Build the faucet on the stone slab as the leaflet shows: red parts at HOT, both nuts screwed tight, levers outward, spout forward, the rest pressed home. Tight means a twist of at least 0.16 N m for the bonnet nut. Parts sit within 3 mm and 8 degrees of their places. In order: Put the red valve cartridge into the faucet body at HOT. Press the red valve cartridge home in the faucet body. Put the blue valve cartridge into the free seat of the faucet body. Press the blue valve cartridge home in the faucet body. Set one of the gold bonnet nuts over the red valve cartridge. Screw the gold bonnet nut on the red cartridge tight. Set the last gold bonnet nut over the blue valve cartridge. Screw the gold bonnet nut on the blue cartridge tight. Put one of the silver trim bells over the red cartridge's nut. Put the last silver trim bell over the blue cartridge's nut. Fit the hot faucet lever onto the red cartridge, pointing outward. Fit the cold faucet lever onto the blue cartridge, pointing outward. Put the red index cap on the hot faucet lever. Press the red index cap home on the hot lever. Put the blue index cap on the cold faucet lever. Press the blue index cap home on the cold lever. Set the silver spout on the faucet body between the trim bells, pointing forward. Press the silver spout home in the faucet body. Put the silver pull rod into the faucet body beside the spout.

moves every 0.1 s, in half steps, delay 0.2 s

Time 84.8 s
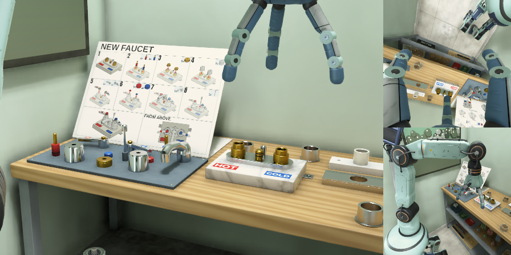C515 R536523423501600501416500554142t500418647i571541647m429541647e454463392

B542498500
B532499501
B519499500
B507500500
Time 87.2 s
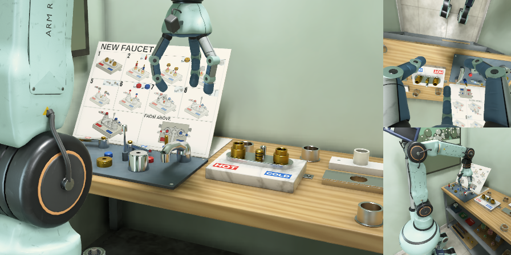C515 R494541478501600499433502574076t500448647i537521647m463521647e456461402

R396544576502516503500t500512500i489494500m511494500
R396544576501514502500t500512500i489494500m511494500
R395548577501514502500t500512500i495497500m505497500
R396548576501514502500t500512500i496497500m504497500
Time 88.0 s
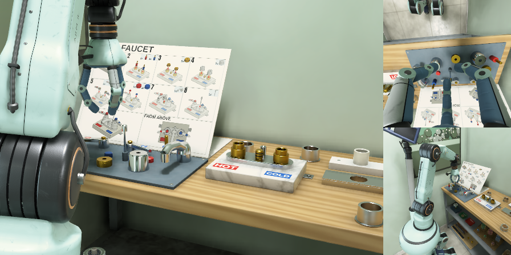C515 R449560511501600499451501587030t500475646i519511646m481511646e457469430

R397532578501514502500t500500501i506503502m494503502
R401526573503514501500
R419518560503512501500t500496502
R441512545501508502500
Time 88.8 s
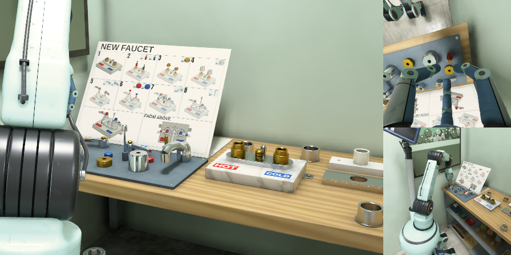C515 R419569533500600500464500593030t500476646i520511646m480511646e443483453

hold
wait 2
R494500501500502500500
R487504501
R489520502
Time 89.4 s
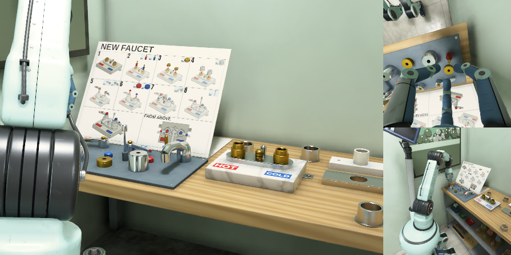C515 R418569533500600500465500594030t500476646i520511646m480511646e443483453

R496538500
R500550500
R500554500
R500554500
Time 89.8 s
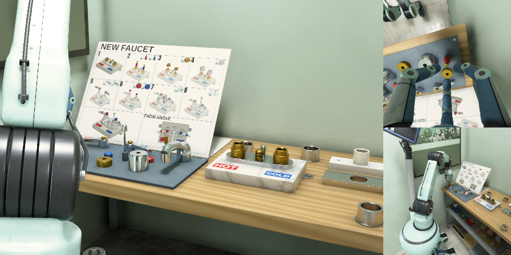C515 R417576533500600500465500594030t500476646i520511646m480511646e442485455

R500552500
R500544500
R500532500
R500516500
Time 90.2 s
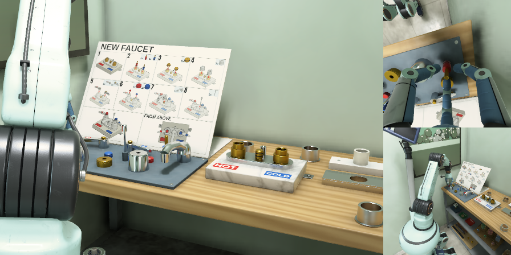C515 R417587533500600500465500594030t500476646i520511646m480511646e442488458

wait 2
Rt500504500i496498500m504498500
hold
Rt500504500
Rt500504500i496498500m504498500
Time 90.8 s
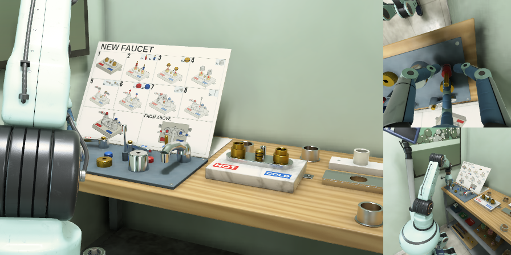C515 R417589533500600500465500594027t500478646i519511646m481511646e441489459

Rt500504500i496498500m504498500
Rt500504500
Rt500504500i496498500m504498500
Rt500503499i496498498m504498498
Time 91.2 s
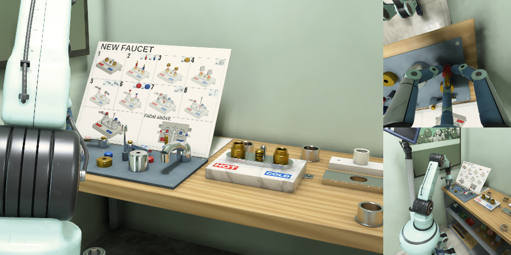C515 R417589533500600500465500594018t500483646i515509647m485508646e442489459

Rt500510495i487492493m513493493
Rt500516491i479488486m521488486
Rt500518489i477486484m523487484
R500488500t500517490
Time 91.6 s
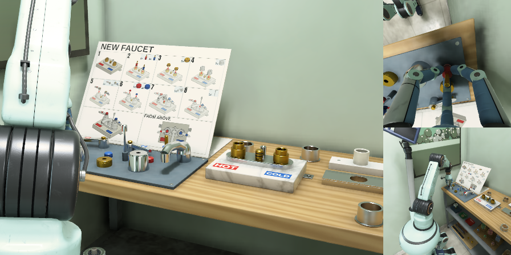C515 R417589533500600500465500594014t500485646i513508646m487508646e442489459

R502470499i478487485m522487485
R514444496
R532426495
R565412492
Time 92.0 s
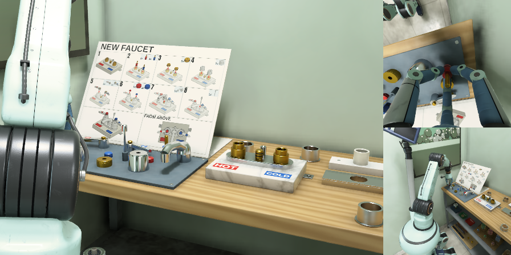C515 R418583533500600500465500594013t500485645i513508646m487508646e442486457

R592412487t500514493i481489488m519488488
R611418483500498500500t500512494i483490490m516490490
R619428480t500514493i481489488m518489488
R620452479t500516491i479488486m521488486
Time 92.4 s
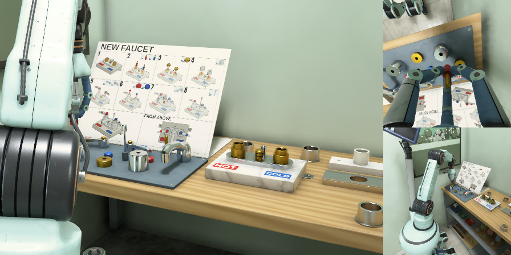C515 R436564530500600501464499593014t500485646i513508646m487508646e451478447

R621478481t500517491i478487485m522487485
R621496481
R620502482499498498500
R620506482
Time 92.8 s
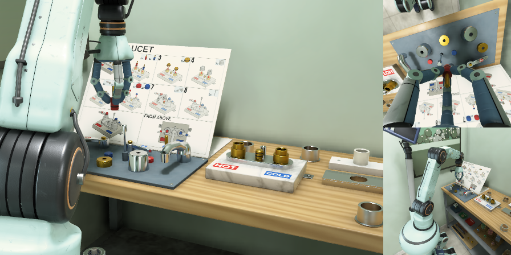C515 R462558526499600501464499593013t500485646i513508646m487508646e459475441

R620514482
R619522480
R621528481
R618530483499498498500
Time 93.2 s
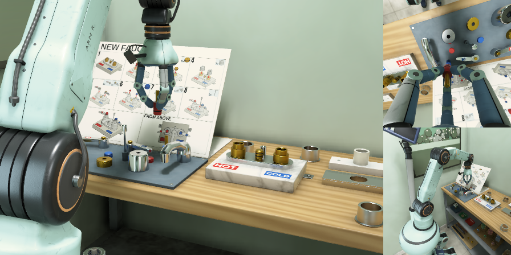C515 R489561521500600500463500593013t500485646i513508646m487507646e467475440

R620532482
R617530481
R611524483500500500500
R587518485
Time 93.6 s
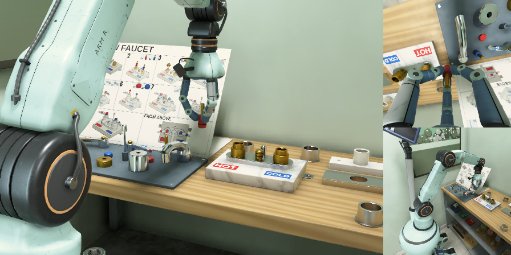C515 R515567517500600500462500593013t500485646i513508646m487507646e477480443

R564512490
R533504497
R513502499
hold
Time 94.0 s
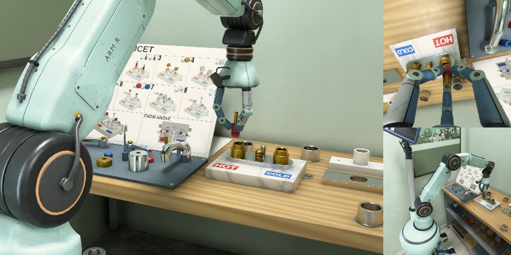C515 R529570515499600500462500593013t500485646i513508646m487507646e483484445

hold
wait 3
R499500503
R501504506
R501514506
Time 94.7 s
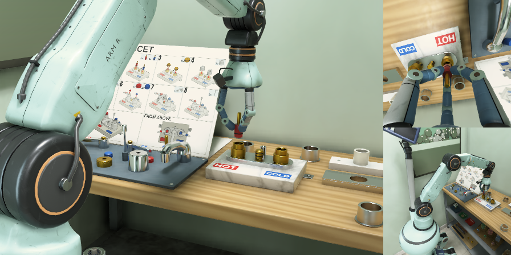C515 R529570515500600500462500593013t500485646i513508646m487507646e483484445

R499526503
R500534500
R499536498
R500528500502500499500
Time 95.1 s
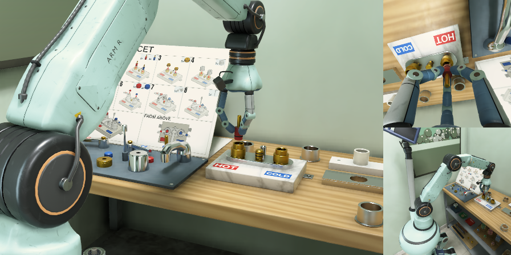C515 R530574516500600500462500593013t500485646i513508646m487507646e484486446

R500518500t500512494i484491490m515490491
R498514501t500513493i482491489m517489489
Rt500515492i480490488m519488488
Rt500518490i478489486m521487486
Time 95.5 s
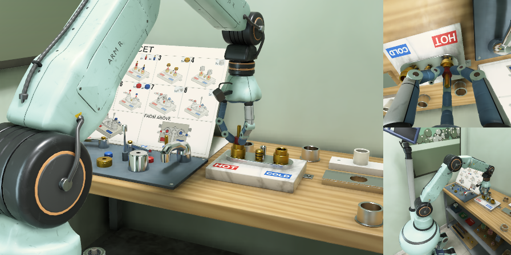C515 R530578516501600501462500593014t500485646i513507645m487507645e485486447

hold
Rt500514493i483491490m516490490
Rt500505498i494497497m506497497
Rt500499500i501500500m499500500
Rt500497500i503502500m497502500
Rt500495500i504503500m496503500
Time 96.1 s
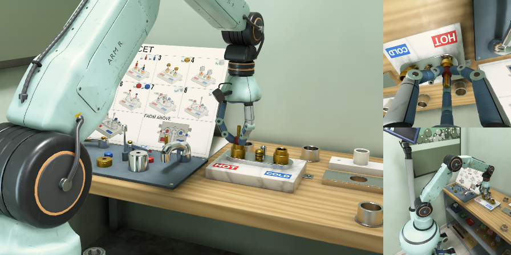C515 R530578516501600501462500593014t500484646i513507645m487507645e485486447

R500506500t500494500i506504501m494504501
Rt500494500i506504501m493505501
Rt500496501i504502501m494504502
R500496500t500499501m498502501
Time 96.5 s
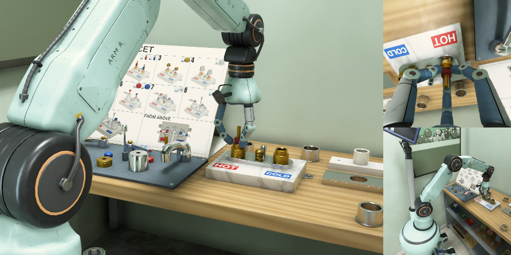C515 R530579516500600500462500593026t500478646i518510646m482510645e485487447

R500486500m500500501
R502472499t500501500
R502458499m501499500
R500450500
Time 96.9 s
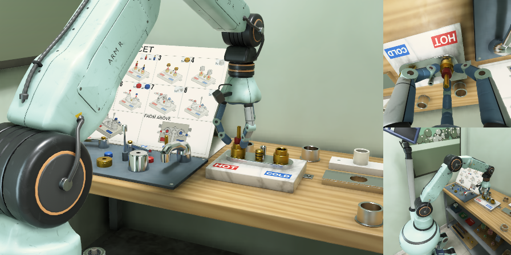C515 R530577516500600500462500593032t500476647i521511646m479512647e484486446

R500454500
R500464500
R500480500
hold
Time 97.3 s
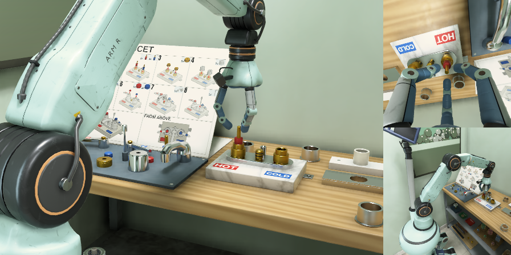C515 R530568516500600501462500593031t500476647i521511646m479512647e483484444

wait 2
Rt500505500i496498500m505497500
hold
Rt500505500m505497500
Rt500505500i496498500m505497500
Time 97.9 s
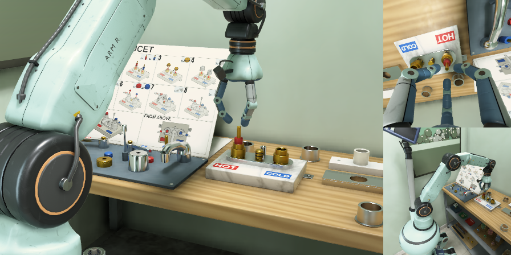C515 R530566516500600500462500593027t500478647i519511646m481511647e483484444

Rt500505500i496498500m505497500
Rt500505500i496498500m505497500
Rt500505500i496498500m505497499
Rt500505500i496498500m505497499
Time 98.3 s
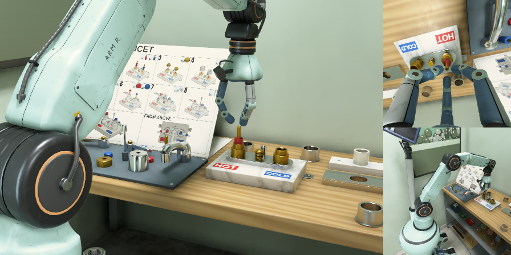C515 R530566516500600500462500593016t500485647i515508646m487507647e483484444

Rt500505500i496498500m505497500
Rt500505500i496498500m504498500
Rt500505500i496498500m504498500
Rt500505500i496498500m504498500
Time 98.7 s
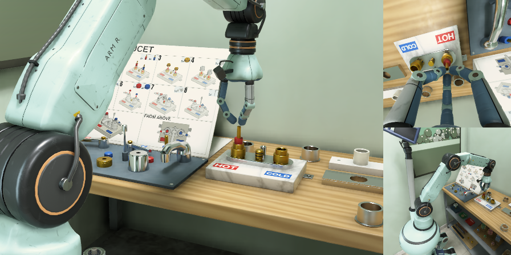C515 R530566516500600500462500593004t500490647i511506647m492504647e483484444

R500502500i496497500
R500508500i495497500
R500514500t500506497i495497497m506496496
R500516500t500505497i495497497m506496496
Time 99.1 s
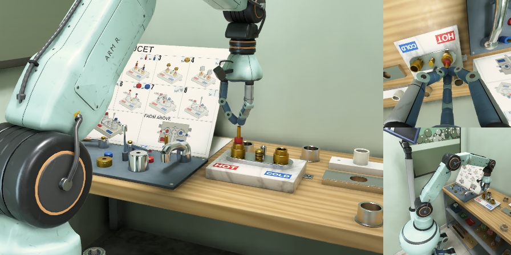C515 R530566516500600500462500593000t500493648i508505648m494505648e483484444

R500518500
R500522500t500509496i492494495m510493494
R500528500
R501532502
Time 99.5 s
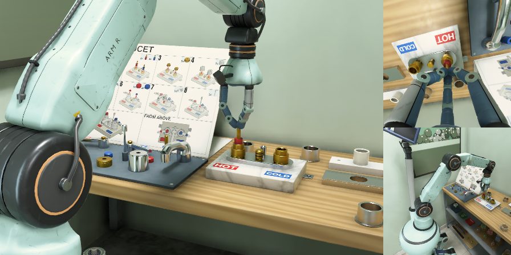C515 R530569515500600501462500593000t500494647i507505647m495505647e483484445

R501536502
R500528500
R498530501
hold
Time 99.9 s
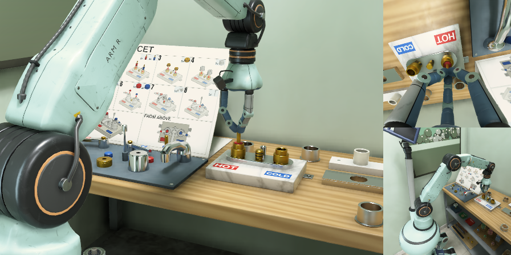C515 R530571515501600501462499593000t500496647i506505647m495506648e484485445

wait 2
R498516501t500505497i494495496m507493495
R498502501t500495499i502499498m498498497
R498478501t500485500i511504500m488504499
R496454500t500482500i514506500m485506499
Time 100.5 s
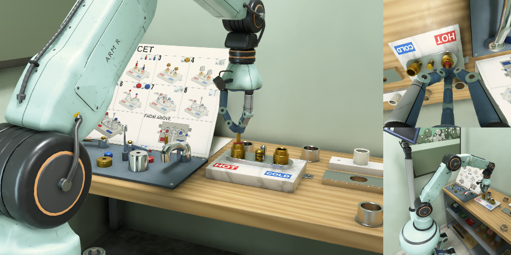C515 R530571516501600501462500593000t500494647i507505646m494505647e484485445

R484458505500504500500
R465478512500510500500t500493500
R435494525500518500500
R412500532500524500500
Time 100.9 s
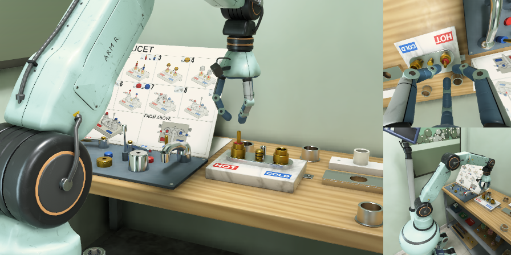C515 R526564517500600501465500594029t500477647i519511646m481511646e481483444

R396506537500530500500
R390514538500532500500
R393528539500530500500
R399542535500528500500
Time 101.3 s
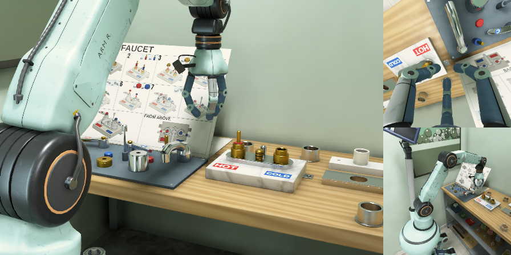C515 R505565525501600500486500599031t500477647i521511646m480511646e474481446

R420542529501524502500
R442536521501518502500
R471520510
R490508503
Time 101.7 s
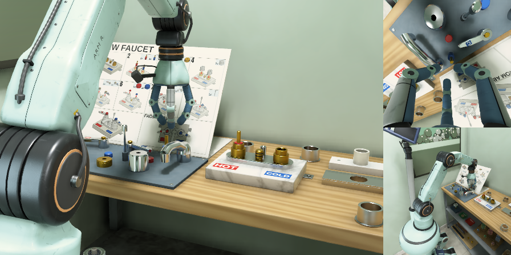C515 R487573531501600500503500600031t500477647i521511646m480511646e468483450

hold
hold
hold
hold
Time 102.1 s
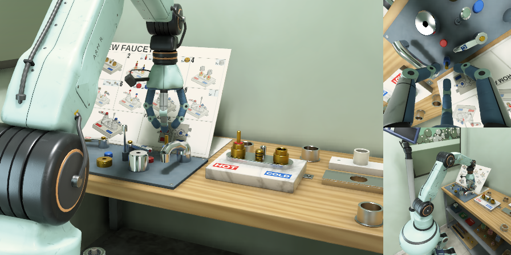C515 R486574531500600500504500600031t500477647i521511646m480511646e468483451

hold
R503502501498502501500
R505508501
R503524501500502500500
R500540500
R500550500
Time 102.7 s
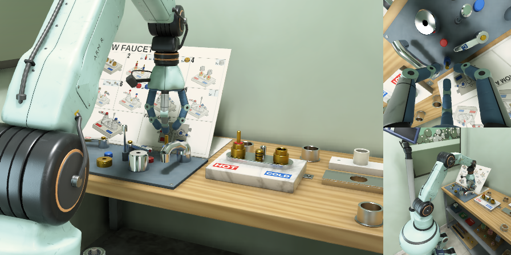C515 R487577531500600500505500600031t500477647i521511646m480511646e468484452

R500552500
R500542500
R500530500
hold
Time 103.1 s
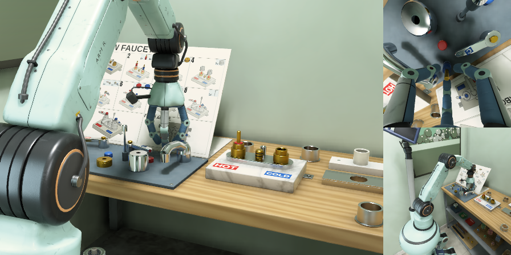C515 R487587532500600500505500600031t500477647i521511646m480511646e469487455

R500504500
hold
hold
Rt500505500i496498500m504498500
hold
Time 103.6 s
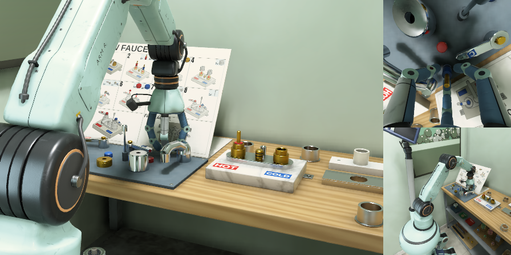C515 R487589531500600500505500600031t500477647i521511646m480511646e469488455

Rt500505500i496498500
Rt500505500i496498500m504498500
Rt500505500i496498500m504498500
Rt500505500i496498500
